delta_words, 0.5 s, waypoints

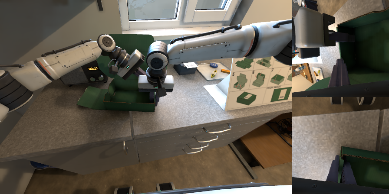R 40 387 322, 2 99 15, -100 2 4, 10. L 37 322 392, 73 69 -3, -69 73 2, 0. Base. Head -5 47. Camera 410, 0 73 68, 100 0 0

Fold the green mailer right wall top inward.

R down 5 tipnear 1 open 14 L left 1 down 9 tipleft 2 B500500500
